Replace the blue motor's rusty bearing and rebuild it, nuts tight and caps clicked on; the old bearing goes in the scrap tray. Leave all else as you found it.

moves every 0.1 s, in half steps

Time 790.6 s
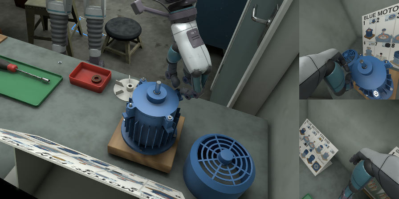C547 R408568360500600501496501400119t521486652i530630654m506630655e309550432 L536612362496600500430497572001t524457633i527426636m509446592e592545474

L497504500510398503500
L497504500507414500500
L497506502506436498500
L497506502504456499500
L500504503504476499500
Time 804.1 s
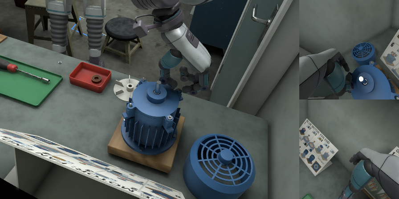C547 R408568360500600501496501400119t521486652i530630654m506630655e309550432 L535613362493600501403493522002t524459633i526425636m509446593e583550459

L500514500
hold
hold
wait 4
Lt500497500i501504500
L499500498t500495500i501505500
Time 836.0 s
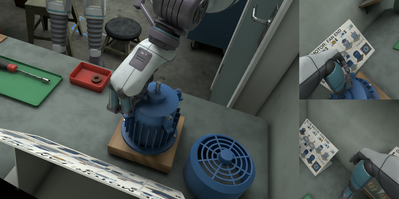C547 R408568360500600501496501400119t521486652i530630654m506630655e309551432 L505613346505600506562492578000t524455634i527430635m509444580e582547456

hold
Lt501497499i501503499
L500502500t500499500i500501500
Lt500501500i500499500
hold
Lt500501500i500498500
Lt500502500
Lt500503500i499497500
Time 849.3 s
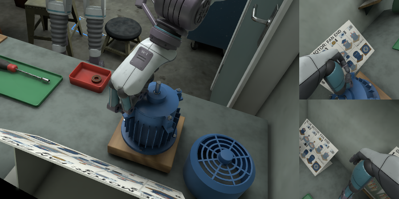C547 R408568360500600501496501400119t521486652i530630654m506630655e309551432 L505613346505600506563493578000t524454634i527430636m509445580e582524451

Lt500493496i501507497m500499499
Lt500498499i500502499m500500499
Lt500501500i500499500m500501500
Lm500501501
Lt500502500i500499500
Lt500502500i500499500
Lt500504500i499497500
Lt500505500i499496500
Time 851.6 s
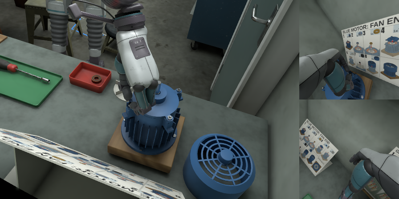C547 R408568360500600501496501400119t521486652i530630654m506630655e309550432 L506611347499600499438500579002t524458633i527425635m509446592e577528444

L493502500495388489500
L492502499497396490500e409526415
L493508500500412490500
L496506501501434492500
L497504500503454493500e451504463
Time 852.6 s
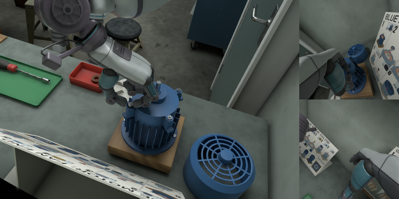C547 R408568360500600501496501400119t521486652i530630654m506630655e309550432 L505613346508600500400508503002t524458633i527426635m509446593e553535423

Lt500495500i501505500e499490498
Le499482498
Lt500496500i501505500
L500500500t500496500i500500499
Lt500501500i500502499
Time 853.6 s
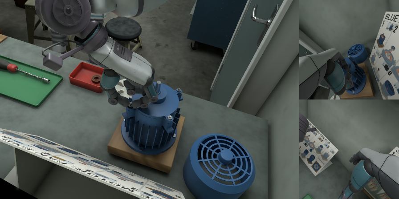C547 R408568360500600501496501400119t521486652i530630654m506630655e309550432 L505613346508600500400508503000t524454633i527429636m509446588e553532423

L498500501500506500500m500500496e503486500
L498500501501516502500m500500496
L500500500501548504500m500500496
L503500500502582506500
L504500502503604508500m500500496
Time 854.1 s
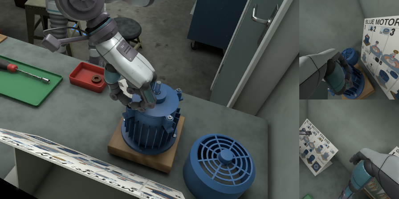C547 R408568360500600501496501400119t521486652i530630654m506630655e309550432 L505613346505600499411505546000t524454633i527429636m509446582e561528428

L506500501504614509500
L506500501506610508500e586482588
L504500499506604508500m500498499
L504500499505594506500e555484566
L503498500504580505500
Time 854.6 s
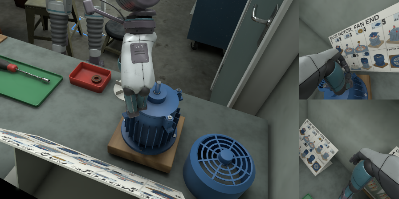C547 R408568360500600501496501400119t521486652i530630654m506630655e309551432 L505613346501600503487497599000t524454633i527429636m509444579e580524448

L503498500505570504500
L503500500505566504500
L503498500504562502500e507486510
L503498500503560500500
L503500500503556500500
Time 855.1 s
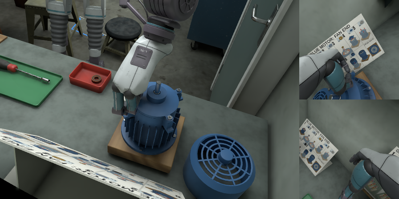C547 R408568360500600501496501400119t521486652i530630654m506630655e309551432 L505613346504600506544493589000t525454634i527429636m509444579e583521451

L503500500503548500500
L503498500501536502500
L503498500501518502500
hold
hold
Lt501493496i501508496m500500499
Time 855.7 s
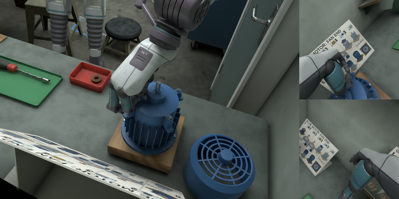C547 R408568360500600501496501400119t521486652i530630654m506630655e309551432 L505613346505600506562492578000t525454634i527429636m509444579e582522451

Lt500497498i500504498
Lt500501500i501500500m500500501
L503500500i500499500m500500501
Li500499500
Lt500502500i499498500
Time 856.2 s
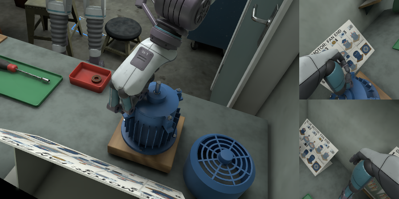C547 R408568360500600501496501400119t521486652i530630654m506630655e309551432 L506613346505600506562492578000t525455633i527428636m509444580e582522451

Lt500503500i500498500
Lt500504500i500497500
hold
Lt500504501
hold
L501500502500496500500t499503501
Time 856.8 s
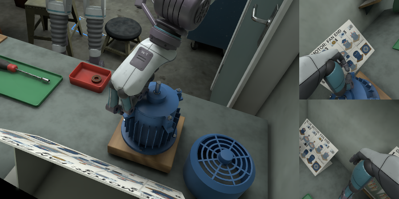C547 R408568360500600501496501400119t521486652i530630654m506630655e309551432 L506613346505600506562492578003t525458633i527425636m509444580e582522451

L501500502500488500500
L503498500498472501500
L503496500497456502500
L501494502496446501500t500499500m500501503
L500494503497440500500t500498499m500501507
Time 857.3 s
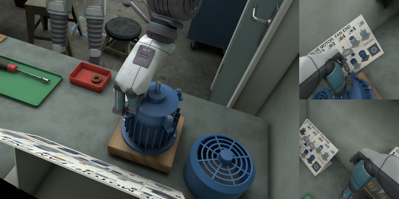C547 R408568360500600501496501400119t521486652i530630654m506630655e309551432 L506612346502600506536493593005t524460634i527425636m509445580e583521452

L498496501494436499500m500500507
L499500498494432499500i500501499m500500508
L497500500494430499500m500500507e482510476
L497502502494422495500
L497500502493410493500e455510444
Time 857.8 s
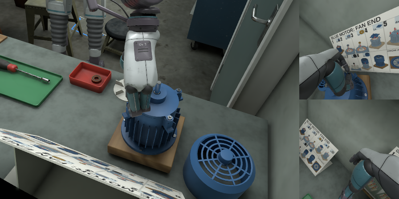C547 R408568360500600501496501400119t521486652i530630654m506630655e309551432 L506611346499600502471498596002t524458633i527426635m509445592e580524448

L494502502493400493500
L494500499493390490500e417518412
L493504500497392490500
L492504499499404488500e411524421
L493506500503422490500
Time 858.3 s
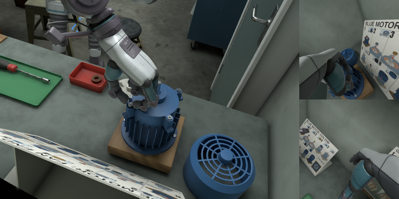C547 R408568360500600501496501400119t521486652i530630654m506630655e309550432 L505612346504600497405505532002t524458633i527426635m509445592e561530429

L496506501503444493500
L498504501502466496500
L497504502502484496500
hold
hold
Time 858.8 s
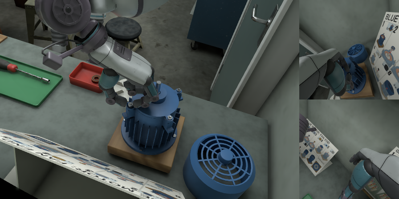C547 R408568360500600501496501400119t521486652i530630654m506630655e309550432 L505613347508600499400508503002t524458633i527426635m509445592e553533423

hold
Lt500497500i500503500
L502500499t500496500i500504500
Lt499496500i500504500
Lt500496500i500499500
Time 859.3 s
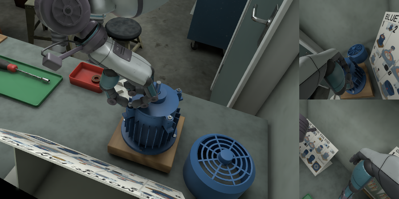C547 R408568360500600501496501400119t521486652i530630654m506630655e309550432 L505613346508600500400508503000t524455633i527428635m509445592e553533423

Lt500497500
Lt500501500i500501500
Lt500499499i500504499m500500499
Lt501496497i501507497m500501496
Lt501493496i502509495
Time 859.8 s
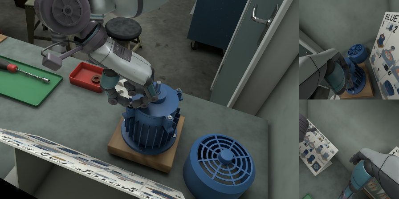C547 R408568360500600501496501400119t521486652i530630654m506630655e309550432 L505613346508600500400508503000t524454633i527428636m509445591e553533423

Li502508496m500500496
Li502509496m500500496
Lm500500496
L500500500501504502500m500500496
L498500501501510502500m500500496
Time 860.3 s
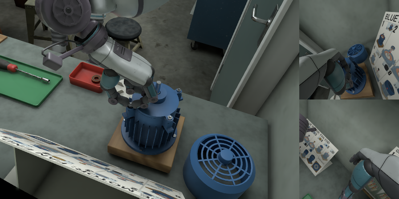C547 R408568360500600501496501400119t521486652i530630654m506630655e309550432 L505613346508600500400508504000t524454633i528429636m509446584e553533423

L500500500501530502500e522482514
L501500502501566504500m500500496
L503500500500594507500e580470563
L506500501504610509500
L506500501506612508500m500498499e589476589
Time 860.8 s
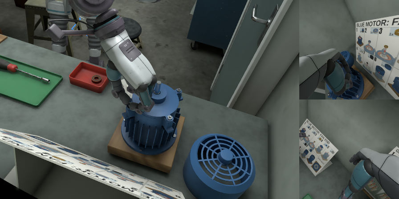C547 R408568360500600501496501400119t521486652i530630654m506630655e309550432 L505613346503600499423503564000t523454633i528429636m509446579e568527435

L506500501506606508500
L504500499506600508500e561482572
L504500499506586505500
L503500500505574504500
L503500500505568504500e518480524
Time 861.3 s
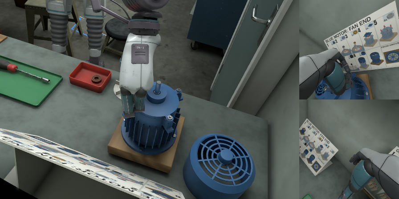C547 R408568360500600501496501400119t521486652i530630654m506630655e309551432 L505613346502600504500496600000t524454633i528430636m509444579e582523450

L503500500505564504500
L503500500504560502500e504482505
L503500500504558502500
L503500500503550500500
L503500500503542500500
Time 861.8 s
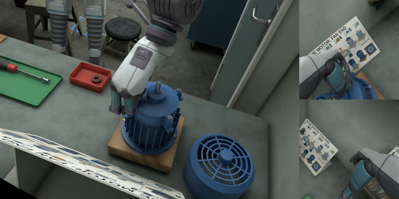C547 R408568360500600501496501400119t521486652i530630654m506630655e309551432 L505613346505600506553493585000t524454633i528430636m509444579e582519451

L503498500501526502500
L503498500501510502500
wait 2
Lt502492496i501507496
L503500500t501497498i500503498
Lt500501500i500499500
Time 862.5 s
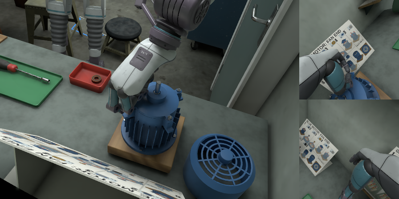C547 R408568360500600501496501400119t521486652i530630654m506630655e309551432 L505613346505600506563492578000t524454633i528429636m509444579e582520450

hold
Li500499500
Lt500502500i500499500
Lt500503500i500498500
Lt500504500i500497500
Li500498500
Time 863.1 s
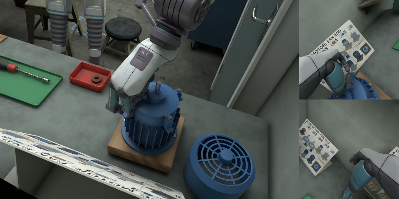C547 R408568360500600501496501400119t521486652i530630654m506630655e309551432 L506613346505600506562492578001t525457633i528426636m509444579e582520450

Lt499503501
Lt499503501
L503500500500496500500
L503500500500488500500
L503500500498472501500
L501496502497456502500
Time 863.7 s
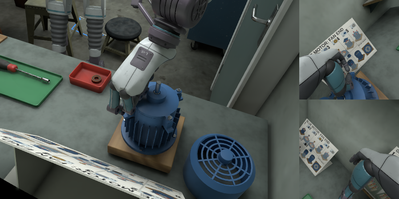C547 R408568360500600501496501400119t521486652i530630654m506630655e309551432 L506613346504600507553492584004t524459634i528426636m509444579e582520451

L501494502496448501500
L500492503497444500500t500498500i499500500m500501506
L498496501496438501500m500502509
L497498500494432499500m500502509
L497500500493430497500m500500507e484508477
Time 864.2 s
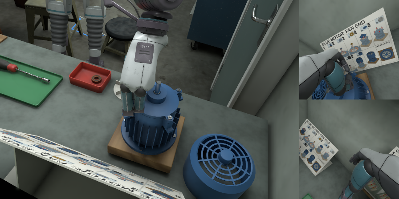C547 R408568360500600501496501400119t521486652i530630654m506630655e309551432 L506612347499600505501495600002t524458634i527426636m509446587e582521451

L497500500492422496500m500500505
L498500501494412495500e456510446
L494502502493402493500m500500502
L493500500493390490500e418516411
L491504501497390490500
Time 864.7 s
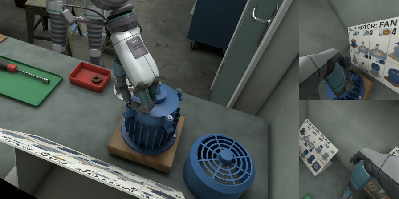C547 R408568360500600501496501400119t521486652i530630654m506630655e309550432 L506612347500600497424502565002t524458634i527426636m509446592e570525437

L492504499499402488500e410524419
L494504499500420490500
L496506501503442493500
L497506502504464495500
L497504502503484498500
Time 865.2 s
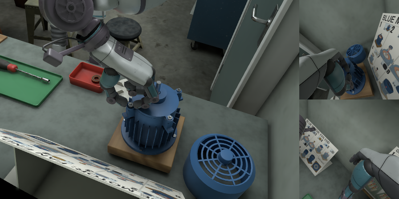C547 R408568360500600501496501400119t521486652i530630654m506630655e309550432 L505613346507600499400507505002t524458634i527426636m509446592e554531423

hold
L498500501502500499500
hold
hold
Lt500497500i500503500
Lt500495500i500505500
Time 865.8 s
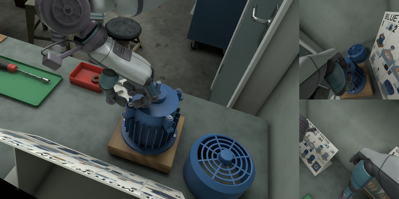C547 R408568360500600501496501400119t521486652i530630654m506630655e309550432 L505613347508600500400508503001t524457634i527426636m509446592e553532423

Li501506500
Lt500496499i500501499
L499500498t500496500
Lt500499499i500504498
Lt501497498i502508497m500500497
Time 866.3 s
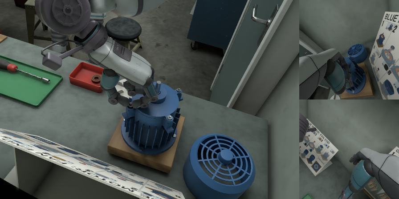C547 R408568360500600501496501400119t521486652i530630654m506630655e309550432 L505613346508600500400508503000t524452634i527427636m509446593e553532423

Lt501494496i502511495m500501496
hold
Lt501492496m500500496
L497502500500502500500m500500496
L498502501500508500500i502510495m500500496
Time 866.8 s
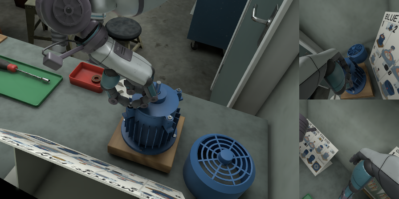C547 R408568360500600501496501400119t521486652i530630654m506630655e309550432 L505613346508600500400508504000t524453634i527429636m509446586e553531423

L500502500501528502500m500500496e519484513
L502502499501562504500m500500496
L503502500502592506500m500500496e576470561
L506500501504608509500t503493496i502509495m500499497
L506500501507614510500t503492496i502510495m500499498e590476588
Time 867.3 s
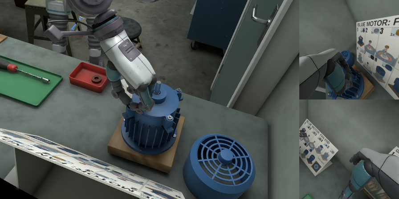C547 R408568360500600500496500400119t521486652i530630654m506630655e309550432 L505613346503600499422503562000t523454634i527429636m509446580e567526434

L506502501506608508500m500499498
L504500499506600508500m500499499e563484573
L503500500506588505500m500499499
L503500500505576504500
L503502500505570504500e518478524
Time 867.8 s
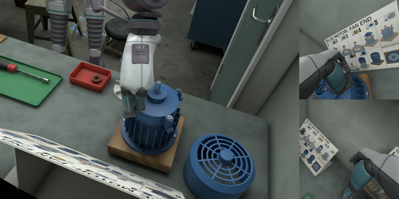C547 R408568360500600501496501400119t521486652i530630654m506630655e309550432 L506613346502600504499496600000t525454634i528430636m509444579e581522450

L503500500505566504500
L502500499504560502500
L503500500504556502500e500490500
L501500502503550500500
L501500502503542500500
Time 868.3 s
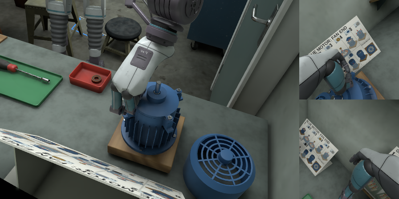C547 R408568360500600501496501400119t521486652i530630654m506630655e309550432 L506613346505600506552492585000t525454634i528430636m509444579e581518450

L501500502501528502500
L501500502501512502500
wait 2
L501500502500500500500i501509496
Lt500496498i500504498
Lt501500500i501500500
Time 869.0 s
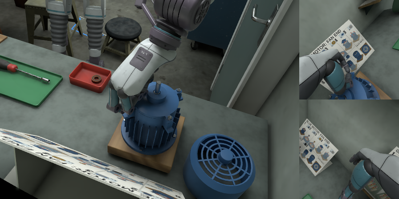C547 R408568360500600501496501400119t521486652i530630654m506630655e309550432 L506613346505600506562492578000t525454634i528429636m509444579e581519450

Lt500501500i500499500
hold
Lt500502500i500499500
Lt500503500i500498500
Lt500504500i500496500
hold
Lt500503500
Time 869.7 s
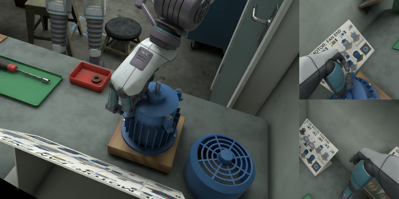C547 R408568360500600501496501400119t521486652i530630654m506630655e309550432 L506613346505600506562492578003t525458634i527425636m509444579e581519450

hold
L503502500500496500500
L503500500500490500500t499502501
L503500500498474501500
L501498502498456501500t499502501
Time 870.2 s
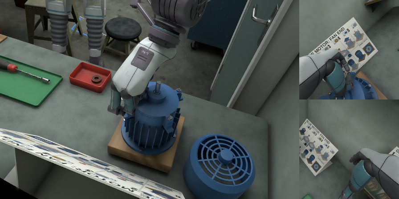C547 R408568360500600501496501400119t521486652i530630654m506630655e309550432 L506613346504600507550492586005t525459634i527424637m509444579e582518450

L501494502497448500500t499500500m500501503
L500492503496444501500t500499499i500501499m500501507
L498496501496438501500t500498499m500500507
L500500500494434499500i499501499m500500508
L498500501493432497500m500500507
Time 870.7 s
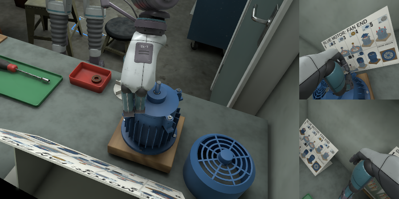C547 R408568360500600501496501400119t521486652i530630654m506630655e309550432 L506612347499600504496496600002t525458634i527425635m509445588e582519451

L498500501492422496500m499501506e474508464
L496500501492410496500
L494500499493402493500e440512427
L493500500493392490500m500500501
L493502500496390488500e407520409
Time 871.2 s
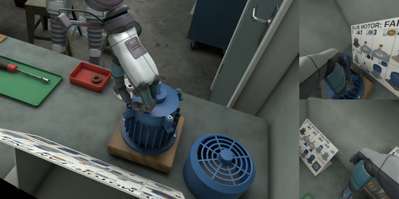C547 R408568360500600501496501400119t521486652i530630654m506630655e309551432 L506612347501600497419503559002t525458633i527425635m508446592e570523437

L492504499499402488500
L493504500501418492500e422520436
L495508504503440493500
L497504500504460495500
hold
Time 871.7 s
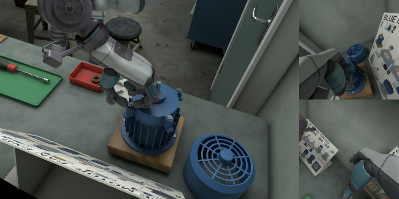C547 R408568360500600501496501400119t521486652i530630654m506630655e309550432 L505613346507600499400507504002t525458633i527425635m508446593e554529423

L498502501
L498502501502500499500
hold
L500500500t499498500i500502500
Lt500495500i501505500
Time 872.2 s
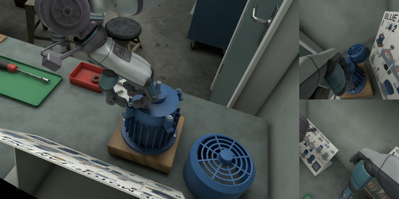C547 R408568360500600501496501400119t521486652i530630654m506630655e309551432 L505613346508600500400508503000t524457633i527426635m508446593e552529422

Lt500495500
Lt500496500i501505500
Lt500496500i500500499
Lt500499499i500503499
Lt501497497i501506497m500500497
Lt501495496i502509496m500501496
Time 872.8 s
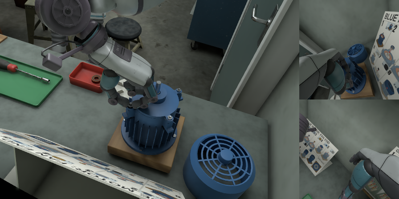C547 R408568360500600501496501400119t521486652i530630654m506630655e309551432 L505613346508600500400508503000t525453633i527429636m508446591e552529422

Lt501494496i502509495
Lt500493496m500500496
L497500500500502500500m500500496
L498500501500508500500m500500496
L500500500498524501500t501493496m500500496
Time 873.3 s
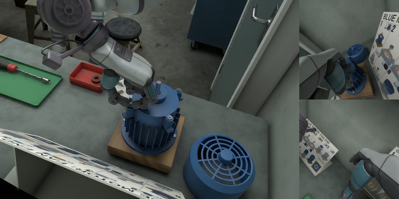C547 R408568360500600501496501400119t521486652i530630654m506630655e309551432 L505613346508600500401508508000t524454633i528429636m508446585e553529422

L501500502501558504500m501500496e546478533
L503500500502590506500
L506500501503608508500m500499497e589472579
L506500501504614509500
L504500499507608510500e581480585
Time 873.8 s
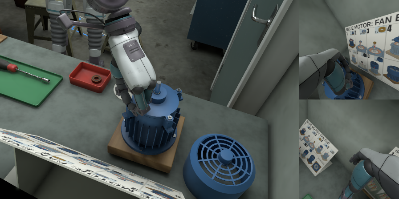C547 R408568360500600500496500400119t521486652i530630654m506630655e309550432 L505613346502600500444501583000t524454633i528429636m509445580e571523438

L504500499507600507500m500499498
L504500499506588505500e548488559
L504500499504576505500
L503500500505570504500e519480526
L503500500505566504500e508474511
